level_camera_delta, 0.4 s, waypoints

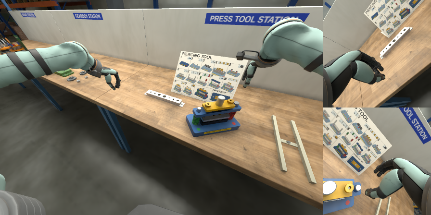R 344 253 420, 0 100 0, 50 0 87, 45, tips 12 11 104, 20 68 105, 6 68 105. L -233 295 471, 0 100 0, -48 0 -88, 5, tips 13 -30 105, 20 -48 105, 5 -48 105. Base. Camera 518, -2 68 73, 100 3 0

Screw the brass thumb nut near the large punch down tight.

R574470494500500500505t500497500i500502500m500503500 L500500500500499500501t500501500i500499501m500500501 B500500500
